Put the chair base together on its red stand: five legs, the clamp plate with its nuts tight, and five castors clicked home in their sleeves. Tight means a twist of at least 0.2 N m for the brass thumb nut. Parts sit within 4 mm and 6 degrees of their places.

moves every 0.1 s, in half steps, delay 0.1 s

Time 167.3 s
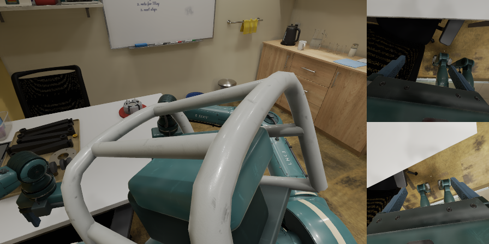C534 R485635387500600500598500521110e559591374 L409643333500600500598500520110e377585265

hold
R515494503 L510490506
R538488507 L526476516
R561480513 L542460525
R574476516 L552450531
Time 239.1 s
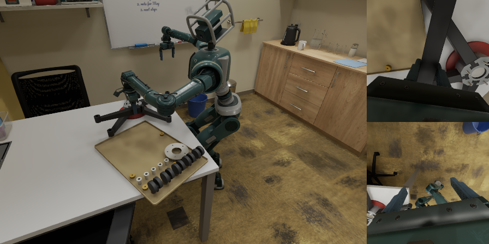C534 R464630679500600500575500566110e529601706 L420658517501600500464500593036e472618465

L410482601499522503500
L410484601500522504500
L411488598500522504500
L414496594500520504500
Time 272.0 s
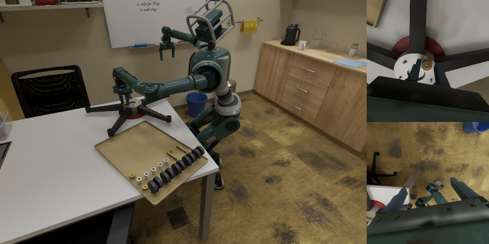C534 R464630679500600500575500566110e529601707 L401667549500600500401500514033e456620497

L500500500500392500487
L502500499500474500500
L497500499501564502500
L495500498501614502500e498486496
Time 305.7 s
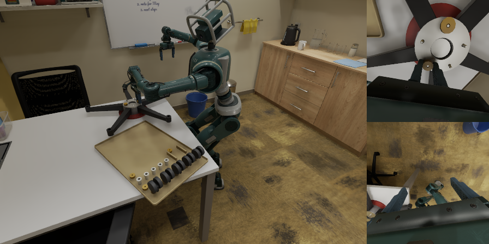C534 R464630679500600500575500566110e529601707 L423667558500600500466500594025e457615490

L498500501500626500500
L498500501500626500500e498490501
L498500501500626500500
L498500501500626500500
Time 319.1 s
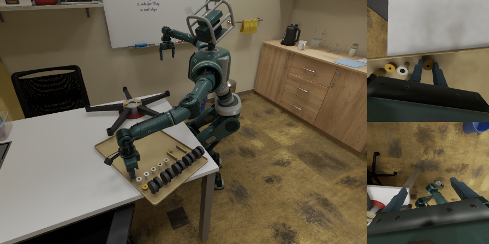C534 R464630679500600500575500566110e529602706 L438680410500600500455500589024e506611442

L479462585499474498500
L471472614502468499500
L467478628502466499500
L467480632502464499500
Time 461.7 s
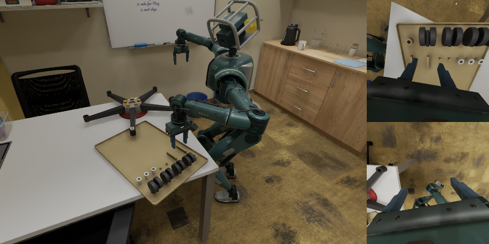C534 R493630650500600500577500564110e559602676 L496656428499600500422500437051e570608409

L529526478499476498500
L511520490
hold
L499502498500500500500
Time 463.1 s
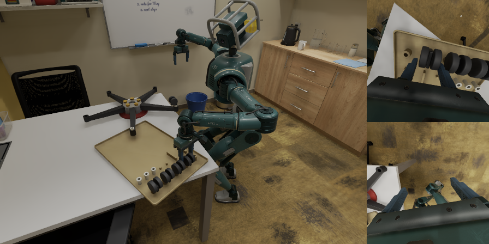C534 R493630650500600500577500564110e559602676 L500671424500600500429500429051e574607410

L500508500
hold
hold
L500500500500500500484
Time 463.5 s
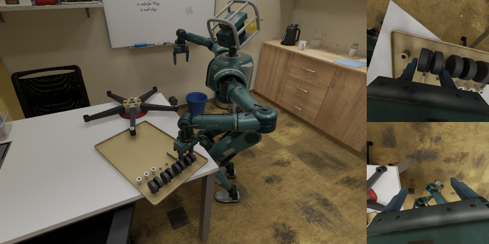C534 R493630650500600500577500564110e559602676 L500672424500600500429500429051e574607410

hold
hold
hold
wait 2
L500488500500500500490
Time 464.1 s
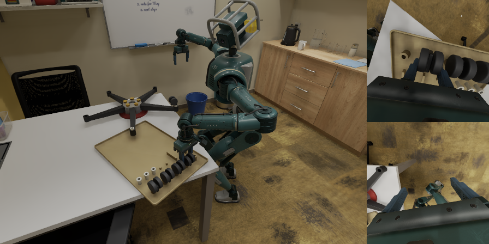C534 R493630650500600500577500564110e559602676 L500672424500600500429500429043e574607410

L500472500
L497450504500504500500e500508500
L489438510500512500500e489512497
L470442525500534500500
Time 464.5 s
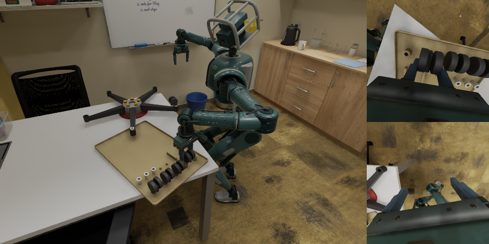C534 R493630650500600500577500564110e559602676 L499663425500600500427500432043e574608410

L451454539499558498500
L429470555497580499500
L417482566498594501500
L413488570498602501500
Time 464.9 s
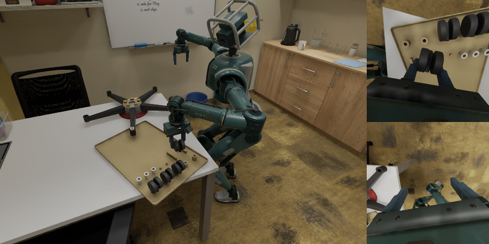C534 R493630650500600500577500564110e559602676 L486657435500600499402500478043e556608407

L410488569498602501500
L410488569498604501500
L411488571499604503500
L411486571499604503500
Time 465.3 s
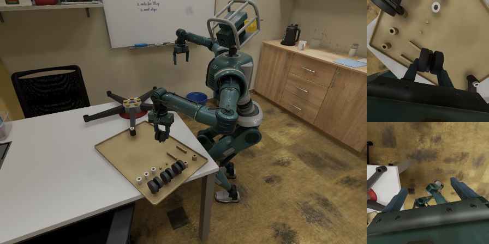C534 R493630650500600500577500564110e559602676 L467654450499600498414500551043e531608411

Re502500499 L411486571499602503500e400494541
L410486569499602503500e403492548
L410486569500604504500e410490556
L411488571500604504500e416494559
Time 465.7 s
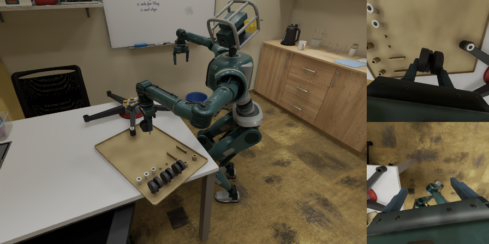C534 R493630650500600500577500564110e559601676 L449652465498600499471500596043e511607421

L411488571500604504500e420494567
L411488571500604504500e423494574
L413492568500600504500e429490580
L427504558500584504500
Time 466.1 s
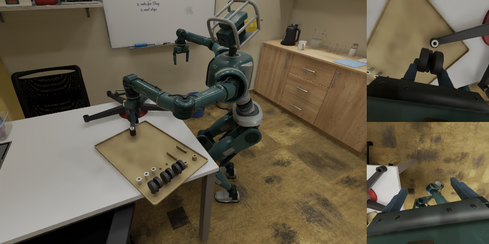C534 R493630650500600500577500564110e559602676 L431650480497600502544499590043e494605437

L444518545500564504500
L465524525501540502500
L484524508501518502500
L496514502
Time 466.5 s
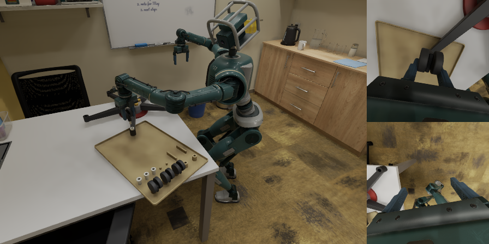C534 R493630650500600500577500564110e559603676 L422654487497600504570500571043e488607445

L500506500
L500500500500500500500
hold
hold
L511506487497500499500
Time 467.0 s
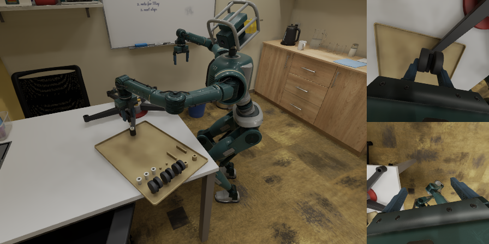C534 R493630650500600500577500564110e559603676 L423655487496600504570500571043e488607445

L519514476496500497500
L516518478
L506516490
L502514499
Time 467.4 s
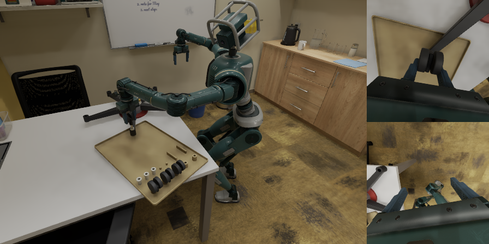C534 R493630650500600500577500564110e559603676 L425658484497600502570500571043e490609442

L500514500
L500510500
hold
hold
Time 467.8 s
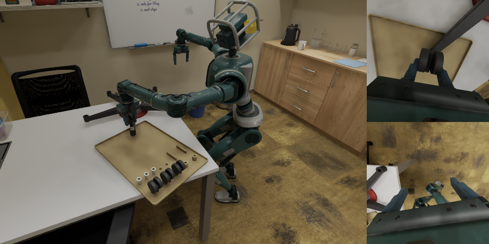C534 R493630650500600500577500564110e559603676 L425660484497600502570500571043e490609442

hold
L500512500
L500524500
L500524500
L500516500
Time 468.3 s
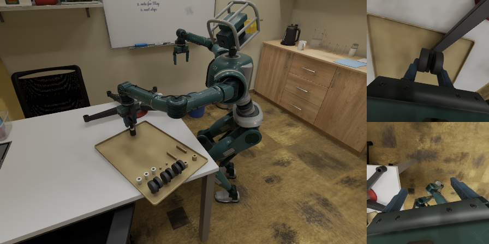C534 R493630650500600500577500564110e559603676 L425664484497600502570500571043e491611442

L500516500
L500522500
L500522500
L500524500
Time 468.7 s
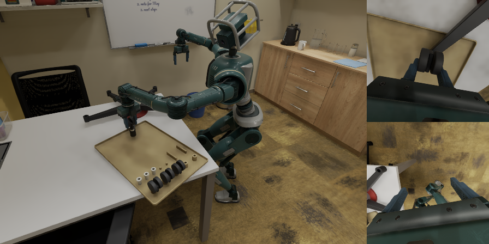C534 R493630650500600500577500564110e559603676 L425665484497600502570501571043e491612442

L500524500
hold
hold
hold
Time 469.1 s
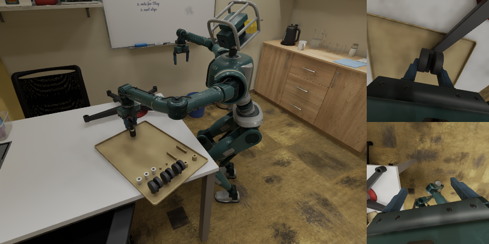C534 R493630650500600500577500564110e559603676 L425665483497600504570500571043e491612441

L501512502
L501504502
L501494502
L501488502
L502492499
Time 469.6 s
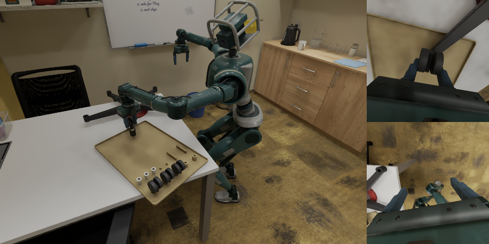C534 R493630650500600500577500564110e559603676 L425664484497600502570501571043e490611442

hold
hold
L500492500
L500490500
hold
L501490497
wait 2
L501498497
L502504499
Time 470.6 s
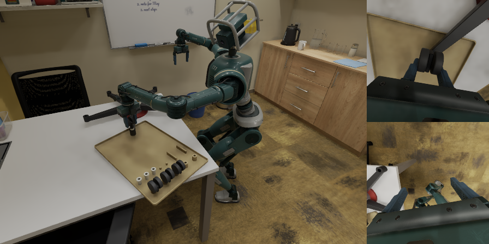C534 R493630650500600500577500564110e559603676 L425664484497600501570501571043e490611442

L509504500502496499500
L522504502502492499500
L543504509502484499500e519496472
L563504517502476499500
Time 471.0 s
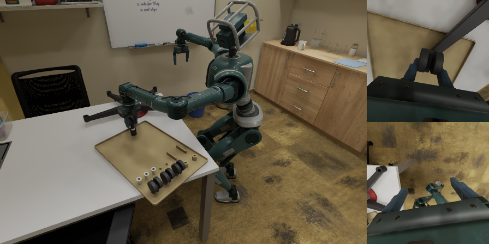C534 R493630650500600500577500564110e559603676 L428664484497600502567501574043e492611439

L581504530502468499500
L593504540502462499500
L598506550502460499500
L596506558501458497500
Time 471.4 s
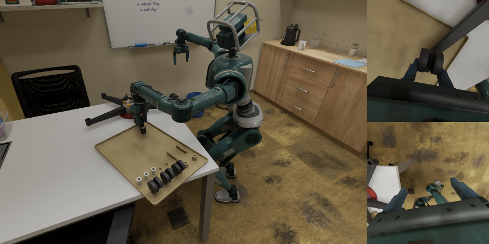C534 R493630650500600500577500564110e559603676 L444664490496600501548501588043e498611433

L591506567499458498500
L585506573499458498500
L579506578499458498500
L573506584499460498500e463498546
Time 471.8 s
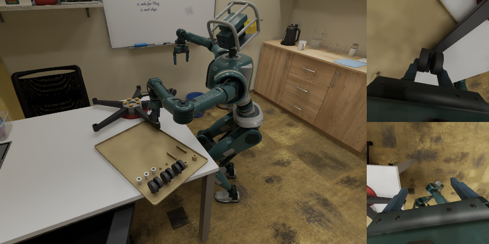C534 R493630650500600500577500564110e559603676 L465663505496600500515501599043e496612435

L565506590499460498500e456500559
L558506594499460498500e451500571
L549508599500460500500
L543506604500460500500
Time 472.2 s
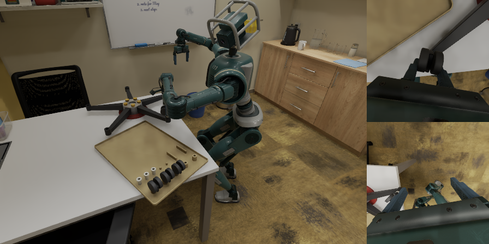C534 R493630650500600500577500564110e559604676 L478664523496600499486500599043e486612448

L535506606499458498500
L525508604500460500500
L517508593500466500500
L508506577500474500500
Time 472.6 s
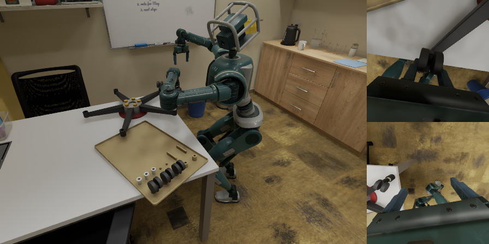C534 R493630650500600500577500564110e559603676 L484663541497600498461500592043e479612469

L501506554500482500500
L498506535500490500500
hold
L496506505
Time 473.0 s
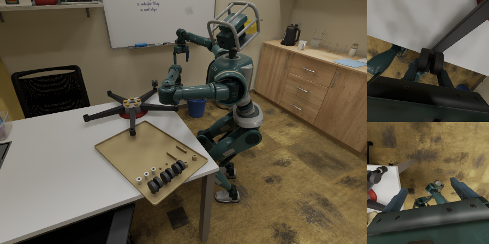C534 R493630650500600500577500564110e559603676 L486663551497600498450500586043e478612477

L495506496500504500500
L494506489500506500500
L494506488500508500500
L494506488499508498500
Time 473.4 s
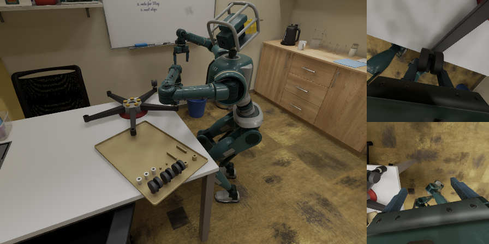C534 R493630650500600500577500564110e559603676 L486663550497600499451500587043e478613475

L494506489
hold
hold
hold
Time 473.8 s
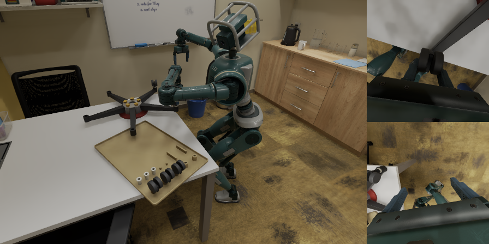C534 R493630650500600500577500564110e559603676 L485663548497600499453500588043e478613474

L500500500500500500500
hold
hold
hold
L500500500
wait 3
L500500500500500500513
hold
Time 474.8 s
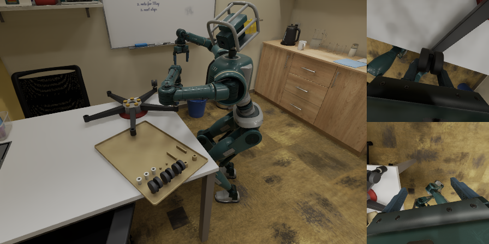C534 R493630650500600500577500564110e559603676 L485663548497600498453500588043e478613474

hold
hold
L500498500
L497490499500502500500
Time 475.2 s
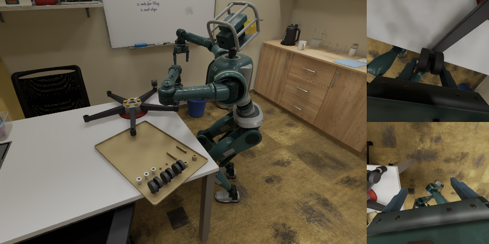C534 R493630650500600500577500564110e559603676 L485663548497600498453500588056e478612474

L496476497
L496450497
L497428495
L496426479500496500500
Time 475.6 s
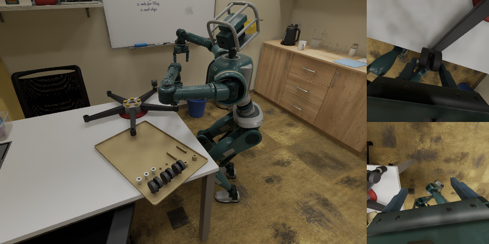C534 R493630650500600500577500564110e559603676 L485656548497600498453500588056e478608474

L494438454499490498497e511458456
L489464418499482498500e521470419
L483488389502476499497
L480508371502472499500
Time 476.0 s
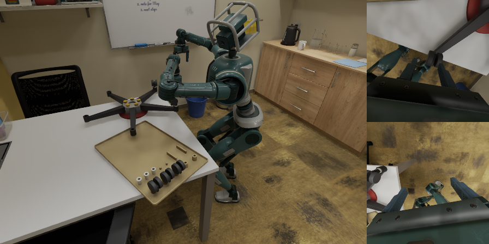C534 R493630650500600500577500564110e559603676 L483645536497600498446500584050e482603458

L479520364501470497496
L479526364499470498500
L479528364499470498496
L479526364500470500500
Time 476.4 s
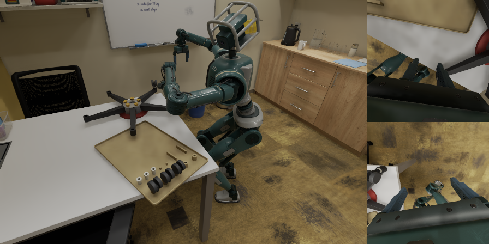C534 R493630650500600500577500564110e559603676 L478649508498600499429500570042e498608433

L480526366500470500496
L479528364500470500500
L479528364499470498496
L479526364500470500500
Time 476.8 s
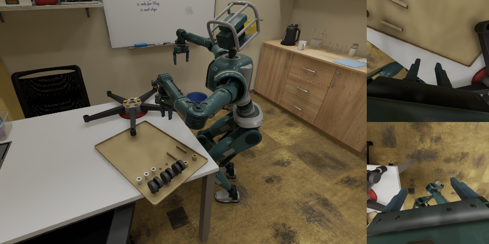C534 R493630650500600500577500564110e559603676 L474655479499600499415500553034e518611417

L479526364500470500500
L479528364500470500500
L479528364500470500500
L477526365501470502500
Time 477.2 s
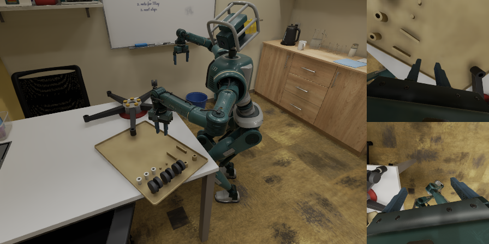C534 R493630650500600500577500564110e559603676 L469661451500600499406500534034e534611410

L477528365500470500500
L480538371500472500500
L482544383500474500500
L485540411500480500500
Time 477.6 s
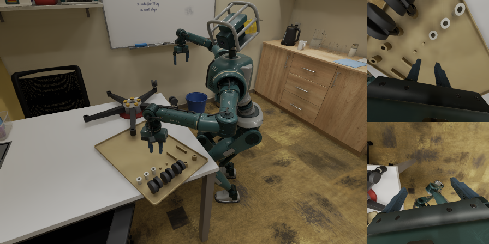C534 R493630650500600500577500564110e559603676 L465668423501600500401501513034e539611409

L489532445498488501500
L494518476
hold
L498500501501500502500
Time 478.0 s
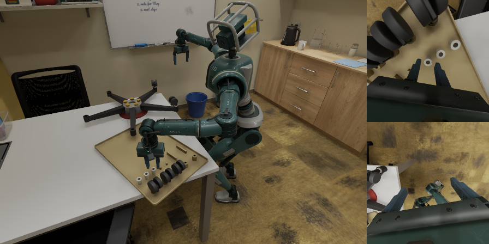C534 R493630650500600500577500564110e559603676 L463673413500600500400500506034e538612409

hold
hold
L499502503
L499510507
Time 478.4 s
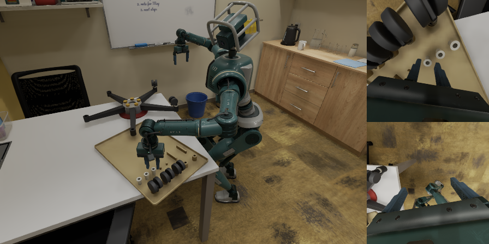C534 R493630650500600500577500564110e559603676 L463673413500600500400500506034e538612409

L498518510
L499522507
L499522503
L500516500
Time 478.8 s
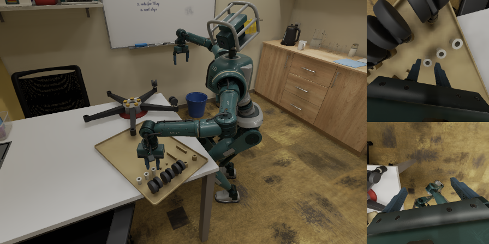C534 R493630650500600500577500564110e559603676 L463677414500600500400500506034e538612409

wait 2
L500498500500500500482
hold
L500500500
hold
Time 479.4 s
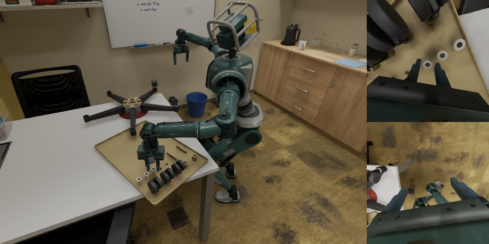C534 R493630650500600500577500564110e559603676 L463678414500600500400500506034e538612409

hold
hold
hold
hold
hold
